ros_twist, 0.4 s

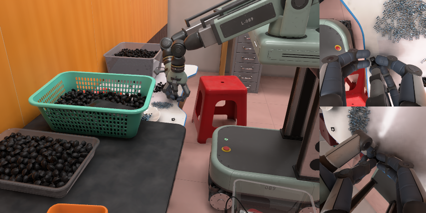R 471 157 24, -28 56 -78, 35 -70 -63, 0, tips 0 -1 141, 12 15 147, -12 16 147. L 465 176 2, 3 -6 -100, 100 -6 3, 9, tips 0 14 130, 12 -12 130, -12 -13 131. Camera 303 1322 540, 18 -88 -44, -98 -20 0

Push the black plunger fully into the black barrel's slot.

right_twist: {linear: {x: 0.000, y: 0.000, z: 0.000}, angular: {x: 0.00, y: 0.00, z: 0.00}}
right_gripper: {position: 0.001}
right_thumb: {thumb_x: 0.000, thumb_y: 0.000, thumb_z: 0.000}
right_index: {index_x: 0.000, index_y: 0.000, index_z: 0.000}
right_middle: {middle_x: 0.000, middle_y: 0.000, middle_z: 0.000}
left_twist: {linear: {x: -0.005, y: 0.029, z: 0.001}, angular: {x: 0.05, y: -0.12, z: -0.14}}
left_gripper: {position: 0.010}
left_thumb: {thumb_x: 0.000, thumb_y: 0.000, thumb_z: 0.000}
left_index: {index_x: 0.000, index_y: 0.000, index_z: 0.000}
left_middle: {middle_x: 0.000, middle_y: 0.000, middle_z: 0.000}
